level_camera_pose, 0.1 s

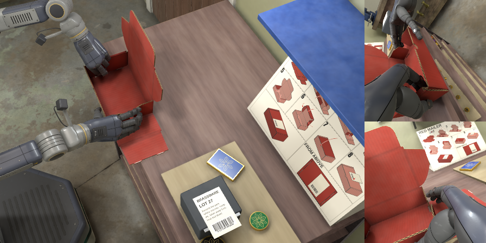R -187 1070 723, 21 52 83, 98 -15 -15, 96, tips 15 -15 122, 21 108 123, 4 109 124, -13 110 120, -28 106 101. L -261 1089 894, 23 95 21, -49 -7 87, 3, tips 12 -32 124, 22 -50 124, 6 -51 123, -10 -44 56, -22 -42 51. Base. Camera 1878, 0 84 54, 100 0 0
R453767431521552583598485485096t500500500i500500500m500500500r500500500l500500500 L435772473523595521451493587003t500500500i500500500m500500500r500500500l500500500 B500500500

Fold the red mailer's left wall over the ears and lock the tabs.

R453767431521553583598485485096l500501500 L435776474517597518451493587000t507465484i497515492m499514491r500500501
